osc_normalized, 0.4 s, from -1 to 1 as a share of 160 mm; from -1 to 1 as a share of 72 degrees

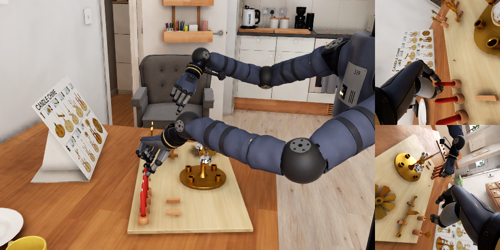R 626 -236 186, 43 3 -90, 8 99 7, 19, tips 15 23 124, 15 70 126, 6 43 74, -10 40 66, -21 39 60. L 710 75 96, 45 15 -88, -44 90 -7, 0, tips 15 -35 124, 16 -57 126, 7 -43 69, -10 -40 61, -21 -40 55. Base. Camera 582 1019 592, 1 -94 -35, -100 -1 1

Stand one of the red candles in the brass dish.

[0.000, 0.000, 0.000, 0.000, 0.000, 0.000, 0.60, 0.000, 0.000, 0.000, 0.000, 0.000, 0.000, 0.000, 0.000, 0.000, 0.000, 0.000, 0.000, 0.000, 0.000, 0.000, 0.001, -0.001, 0.127, 0.000, 0.000, 0.000, 1.00, 0.000, 0.000, 0.000, 0.000, 0.000, 0.000, 0.000, -0.001, -0.028, 0.001, 0.000, -0.017, -0.005, -0.004, -0.017, 0.000, 0.000, 0.000]
